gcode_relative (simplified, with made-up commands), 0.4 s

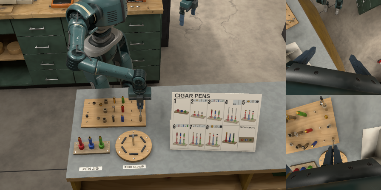R 511 -337 130, 0 0 -100, 80 60 0, 5. L 479 149 375, 0 0 -100, 0 100 0, 110. Base. Camera 1190 -1234 1441, -40 54 -74, 81 58 -1

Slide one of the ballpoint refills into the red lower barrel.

T1 G91 G1 X-19.1 Y-41.0 Z67.5 A0.0 B0.0 C0.0 S0.2
